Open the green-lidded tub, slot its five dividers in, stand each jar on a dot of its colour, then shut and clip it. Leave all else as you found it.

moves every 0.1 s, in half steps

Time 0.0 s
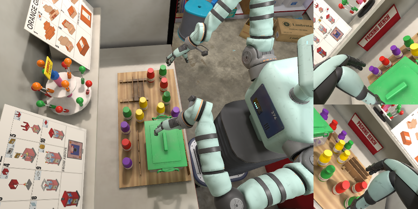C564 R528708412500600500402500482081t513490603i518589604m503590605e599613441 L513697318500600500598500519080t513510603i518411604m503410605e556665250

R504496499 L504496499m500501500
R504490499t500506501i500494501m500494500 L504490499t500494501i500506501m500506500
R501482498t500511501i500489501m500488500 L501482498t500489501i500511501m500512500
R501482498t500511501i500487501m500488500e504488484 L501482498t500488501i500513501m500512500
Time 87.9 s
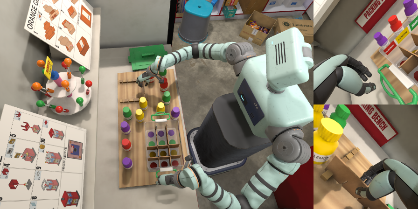C564 R482758408500600500401500490014t513526605i518553606m503553605e561735456 L512736273500600500599500510014t512474605i518448605m503447605e591732247

Rt500505500i500493500m500494500
Rt500505500i500493500m500494500
Rt500505500m500494500
Rt500502500m500497499
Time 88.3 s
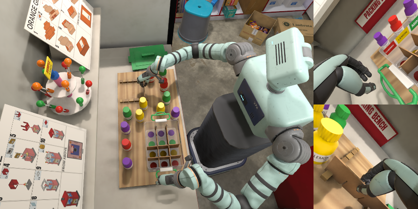C564 R482758408500600500401500490000t513532605i518544606m503545606e561735456 L512736273500600500599500510014t512474605i518448605m503447605e591732247

Rt500505498i499496498
R502498499t501510496i499493497m501498498
Rt501514495i499492497m501497498
Rt501513495i499492497
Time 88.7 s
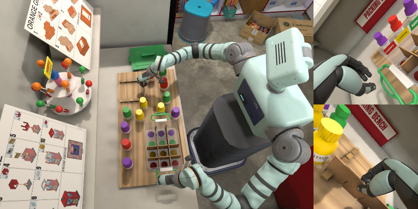C564 R482758408500600500400500490000t513533604i518544606m503544605e561735456 L512736273500600500599500510014t512474605i518448605m503447605e591732247

R502482499i499491497m500496498
R502460499
R503434497500490500500i499490496
R503410495500476500500e471462508
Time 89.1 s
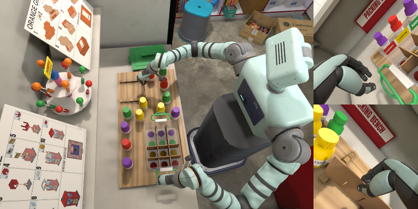C564 R482750408500600500401500487000t513533604i518543606m503544605e558732458 L511736273500600500599500510014t512474605i518448605m503447605e591732247

R505402488499468498500
R509408481497464497500
R513418471498464499500
R516432462498464499500
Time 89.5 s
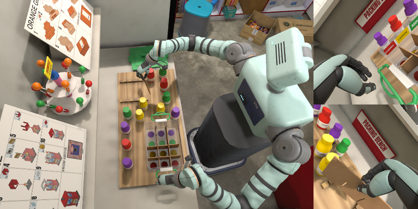C564 R484733405501600499406501465000t513533604i518543606m503544605e551721459 L512736273500600500599500510014t512474605i518448605m503447605e591732247

R518446453499464496500e467476480
R520456445499462496500
R522464438498462499500
R526474432498464499500
